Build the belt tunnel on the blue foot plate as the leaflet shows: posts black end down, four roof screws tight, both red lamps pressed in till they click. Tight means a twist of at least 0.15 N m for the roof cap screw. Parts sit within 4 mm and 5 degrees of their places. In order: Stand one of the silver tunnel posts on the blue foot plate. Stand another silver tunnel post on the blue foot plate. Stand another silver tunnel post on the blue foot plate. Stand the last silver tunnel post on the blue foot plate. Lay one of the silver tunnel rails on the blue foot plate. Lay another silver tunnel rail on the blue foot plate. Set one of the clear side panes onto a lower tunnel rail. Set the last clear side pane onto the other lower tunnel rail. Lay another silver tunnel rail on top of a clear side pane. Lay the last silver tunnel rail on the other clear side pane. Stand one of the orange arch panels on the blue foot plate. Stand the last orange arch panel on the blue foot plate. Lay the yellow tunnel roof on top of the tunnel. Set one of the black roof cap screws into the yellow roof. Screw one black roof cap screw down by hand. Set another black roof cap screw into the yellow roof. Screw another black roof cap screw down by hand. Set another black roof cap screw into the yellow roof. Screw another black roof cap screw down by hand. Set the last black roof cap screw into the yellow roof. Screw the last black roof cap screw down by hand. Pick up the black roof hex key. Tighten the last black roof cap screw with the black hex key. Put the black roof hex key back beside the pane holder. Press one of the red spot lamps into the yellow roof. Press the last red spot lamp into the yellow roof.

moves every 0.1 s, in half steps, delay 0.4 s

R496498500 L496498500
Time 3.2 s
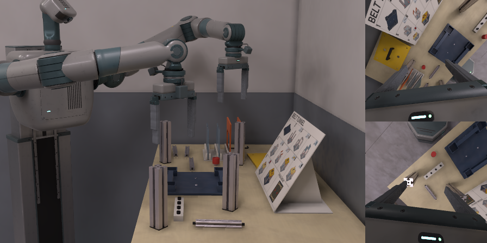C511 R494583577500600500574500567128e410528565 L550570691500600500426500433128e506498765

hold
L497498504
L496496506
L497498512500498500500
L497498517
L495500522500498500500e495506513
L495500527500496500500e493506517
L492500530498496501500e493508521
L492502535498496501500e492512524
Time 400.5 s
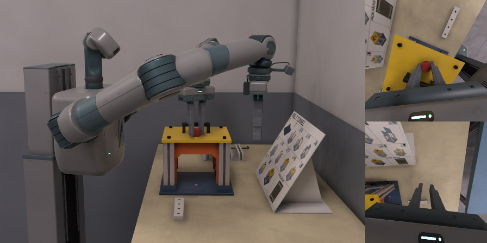C511 R556581570500600501480501402024e487529523 L513595644500600500413500450030e528523727

hold
hold
L498510501
L498508501
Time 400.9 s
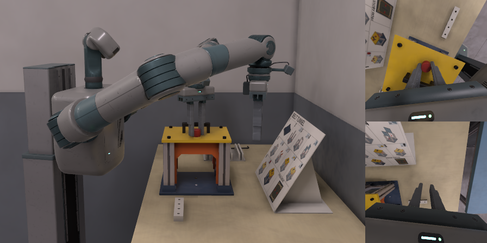C511 R556581570500600501480501402024e487529523 L513595644500600500413500450030e528523727

L498504501
L498502501
L498500501
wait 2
L498498501
L498496501
L498494501
hold
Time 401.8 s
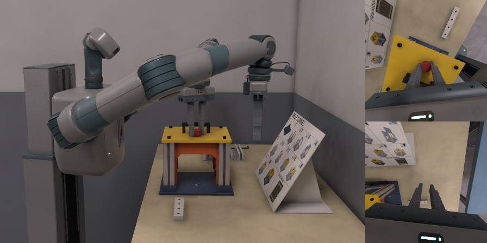C511 R557581570500600501480501402024e487529523 L513595644500600500413500450030e528523727

hold
L498498501
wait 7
L498498501500500500524
hold
hold
hold
L498496501
L496484502
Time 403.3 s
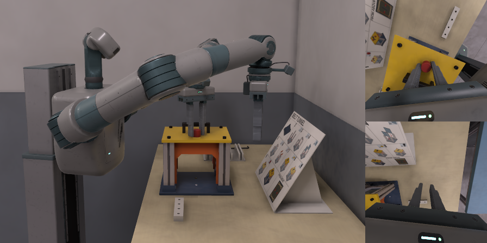C511 R557581570500600501480501402024e487529523 L513595644500600500413500450054e528523727

L496464502
L496434502
L499412507
L506408526
L514424553
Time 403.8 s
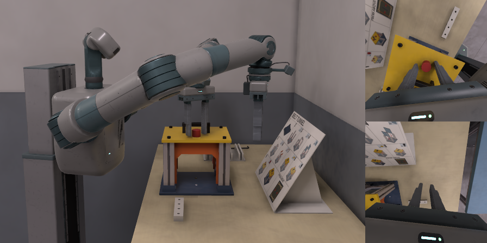C511 R557581570500600501480501402024e487529523 L513593644500600500413500450054e528522727

L526458587e475512586
L534494617e474538612
L541526636e471560629
L544544646e468576635
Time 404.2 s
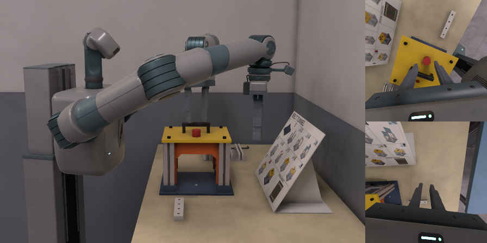C511 R556581570500600501480501402024e487529523 L514579647500600500413500450054e523518732

L544552647
L544554647
L542554646
L542554646
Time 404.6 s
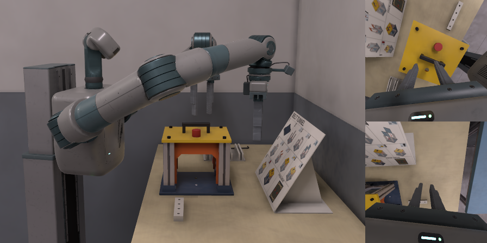C511 R557581570500600501480501402024e487529523 L521581668500600499413500450054e518526752

L544556646e431584605
L542562642e427580593
L538578630
L534600612502502499500
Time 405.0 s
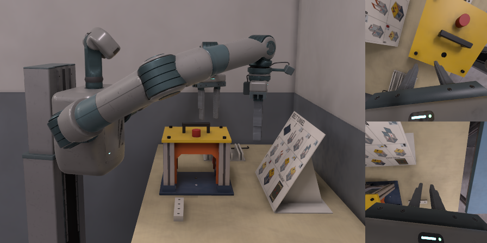C511 R557581570500600501480501402024e487529523 L528590692500600499413499450054e510541773

L524624582
L515640550
L507638523
L502622508
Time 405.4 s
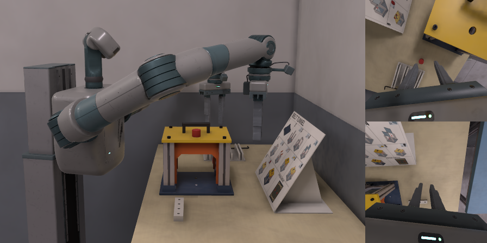C511 R556581570500600501480500402024e487529523 L535603714499600499413499451054e498555788

L499592503e497524504
L498562501
L497532499
hold
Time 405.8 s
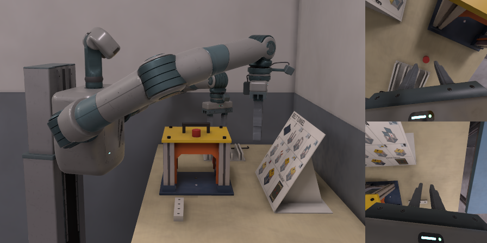C511 R557581570500600500480500402024e487529523 L537623721499600500413499451054e493563792

hold
hold
hold
hold
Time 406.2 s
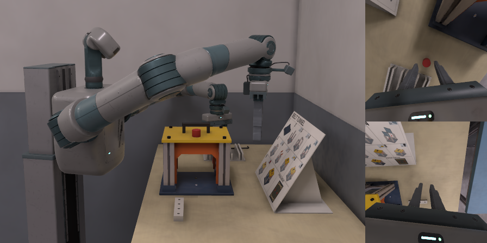C511 R557581570500600501480500402024e487529523 L537633721500600500413500451054e492567793

hold
L498496496
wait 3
L497500499
L497506499
L496518500
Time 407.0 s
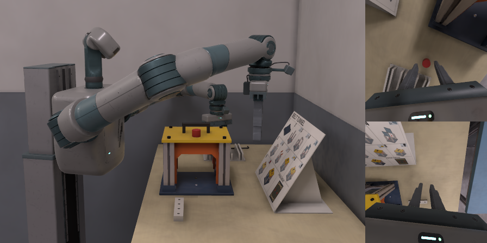C511 R557581570500600500480500402024e487529523 L537633721500600500413500451054e493567793

L496536500
L496550500502498499500
L496548500
L497538499
L497520499
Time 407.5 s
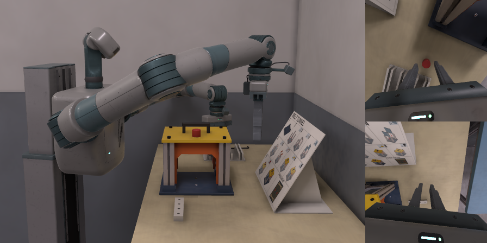C511 R557581570500600500480500402024e487529523 L537636721500600500413500451054e493568793

hold
hold
L499498498500500500460
L499498498500500500460
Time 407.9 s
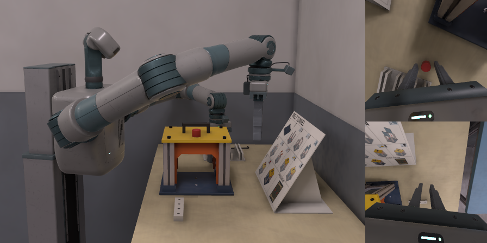C511 R557581570500600500480500402024e487529523 L537643721500600501413500450054e493570793

L499498498500500500460
L497498499500500500490
L497498499500500500490
L497498499500500500490
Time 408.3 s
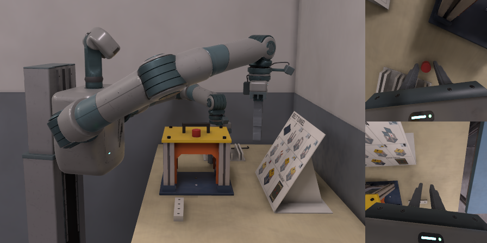C511 R557581570500600500480500402024e487529523 L537644721500600501413500450031e493570793

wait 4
L497486499
L497470499
L498440496
L497410495
L493382486499500498500e507462492
L488362475e515452486
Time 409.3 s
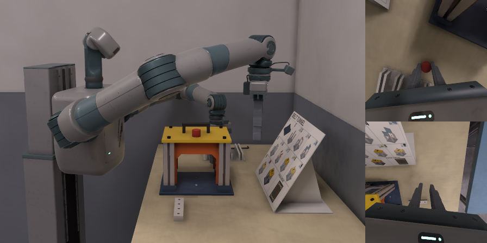C511 R557581570500600500480500402024e487529523 L537643721500600500413500450031e493570793

L480354459497500499500e524442477
L473354444e533434471
L464362426496500500500
L458372414495500498500
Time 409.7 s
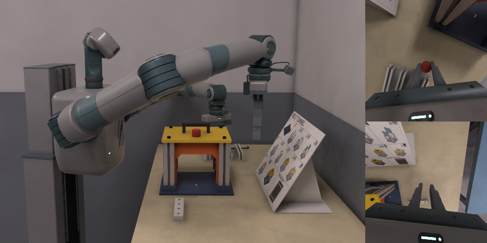C511 R557581570500600500480500402024e487529523 L536628720501600500413501450031e493565793

L453384398495502498500
L450396387494502496500
L445408376492500497500e553412421
L442420370492500497500e549410417
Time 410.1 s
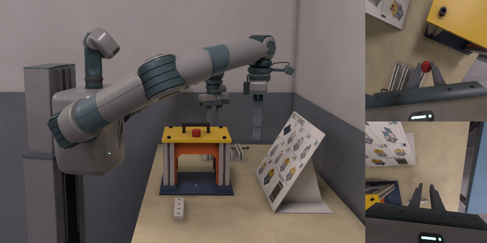C511 R557581570500600500480500402024e487529523 L532605710502600498413501450031e499553787

L442438370492500497500e545416414
L444462378492500497500e542430413
L455500402492500497500e538458431
L469532431e533488453
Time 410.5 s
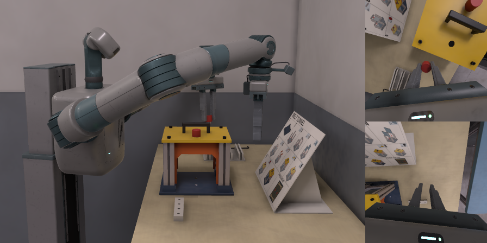C511 R557581570500600500480500402024e487529523 L525588692504600495413501451031e507539775

L481546460e524508477
L491544482
L495528494
hold
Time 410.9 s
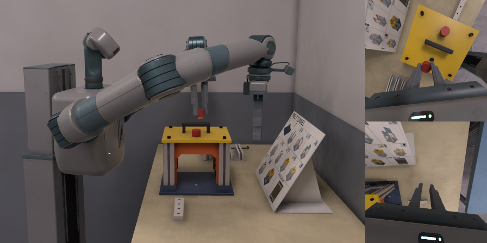C511 R556581570500600501480501402024e487529523 L516583673506599492413501451031e514529762

L497504499
hold
hold
hold
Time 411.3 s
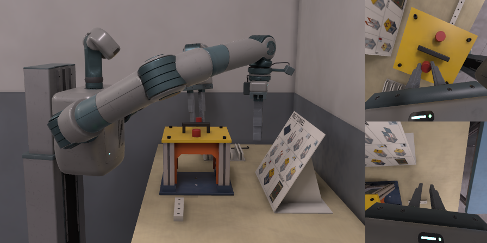C511 R557581570500600501480500402024e487529523 L515590670506599490413500451031e516531761

hold
hold
L498500501
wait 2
L498498501
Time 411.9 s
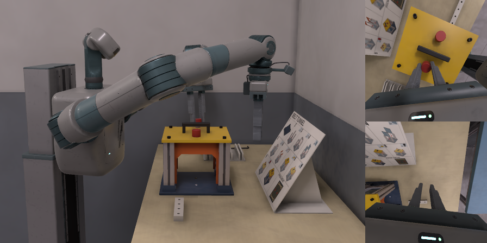C511 R557581570500600501480501402024e487529523 L515590670506599490413500451031e516531761

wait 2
L496498502
L494500505
L491502509
L490502511
L490502511498500501500
L492502511
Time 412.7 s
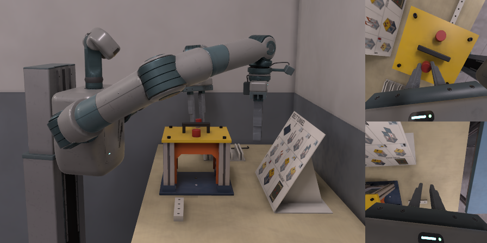C511 R557581570500600501480501402024e487529523 L515590670506599490413500451031e516532761

L493506508
L494508505
L496508502
L496506502
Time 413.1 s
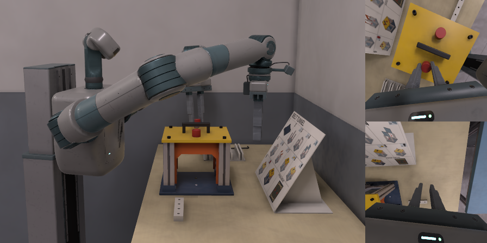C511 R557581570500600501480501402024e487529523 L514591672506599489413500451031e515532763

L496504502503500501500
L496504502505500502500
L497504499509500505500
L497506499514500506500
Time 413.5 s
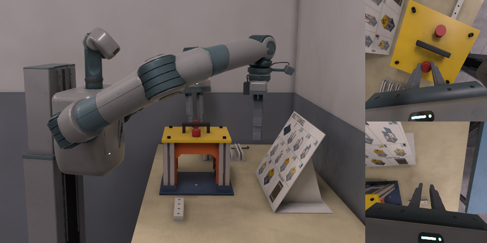C511 R557581570500600501480501402024e487529523 L513593673506599489413500451031e514534764

L499506498517500507500
L499504498515500508500
L499502498
hold
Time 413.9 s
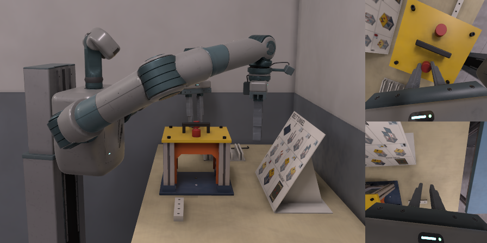C511 R556581570500600501480501402024e487529523 L513593673504600493413500451031e516533762

hold
hold
hold
L498502501
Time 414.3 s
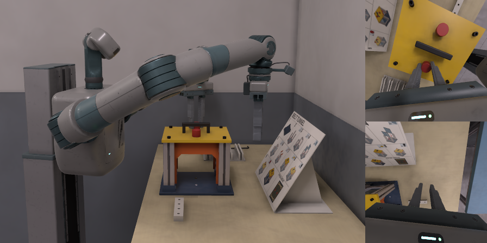C511 R557581570500600501480500402024e487529523 L513594673500600500413500451031e518532757

L498506501
L498510501
L497510499
L497514499
L497516499
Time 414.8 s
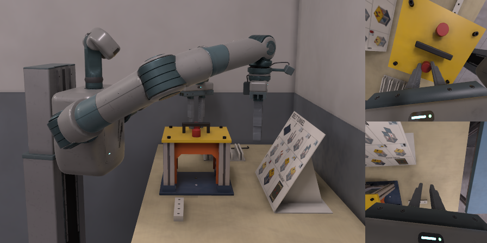C511 R557581570500600501480501402024e487529523 L513595673500600500413500451031e519532757

hold
L498514501
L498510501
L498506501
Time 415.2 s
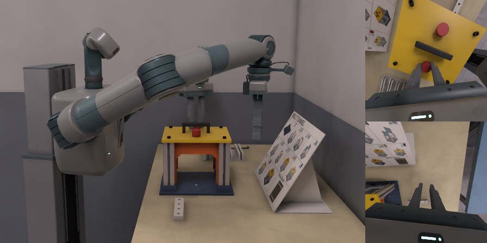C511 R556581570500600501480501402024e487529523 L513595673500600500413500451031e519532757

L498504501
L498500501
hold
hold
hold
L498498501
L498494501
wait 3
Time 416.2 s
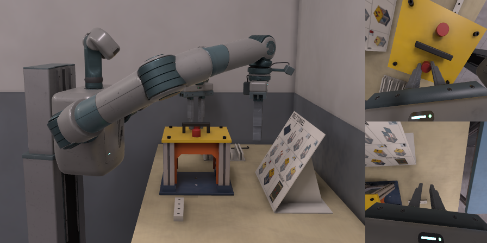C511 R557581570500600501480501402024e487529523 L513595673500600500413500451031e519532757

L498498501
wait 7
L498498501500500500524
hold
hold
hold
L497496499
L497484499
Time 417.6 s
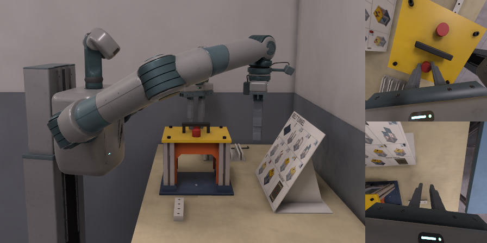C511 R557581570500600501480501402024e487529523 L513595673500600500413500451055e519532757

L497468499
L498446501
L495428507
L489416528
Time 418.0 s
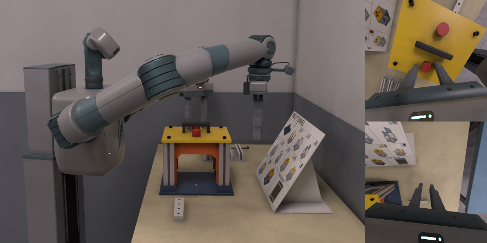C511 R557581570500600501480501402024e487529523 L513594673500600500413500451055e519532757

L480412554
L471412583
L465416601e431500578
L463426602
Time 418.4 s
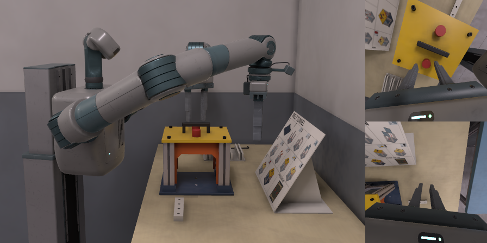C511 R557581570500600501480501402024e487529523 L513584674500600500413500451055e516528758

L466440592
L474456570
L482472546
L490484525
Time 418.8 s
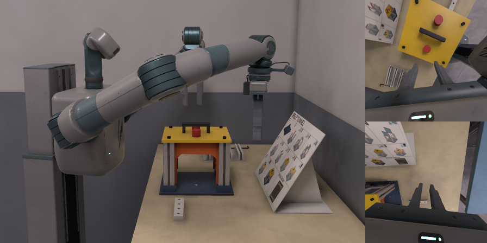C511 R556581570500600501480501402024e487529523 L509572687500600499413500451055e508527767

hold
hold
hold
hold
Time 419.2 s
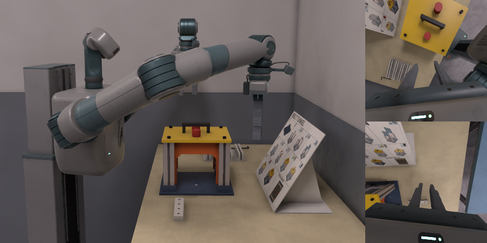C511 R557581570500600501480500402024e487529523 L505565698500600499413500451055e499530776

hold
hold
hold
hold
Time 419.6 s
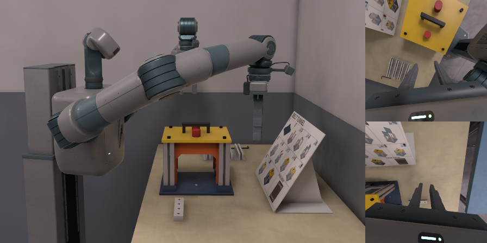C511 R557581570500600501480500402024e487529523 L505564699500600500413500451055e499530777

hold
hold
hold
hold
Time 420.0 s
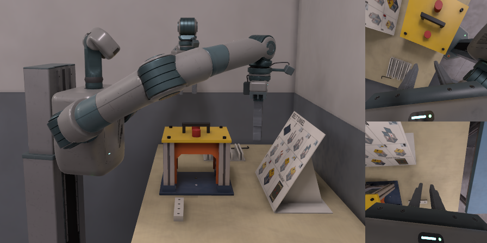C511 R557581570500600501480500402024e487529523 L505565699500600500413500451055e499530777

done
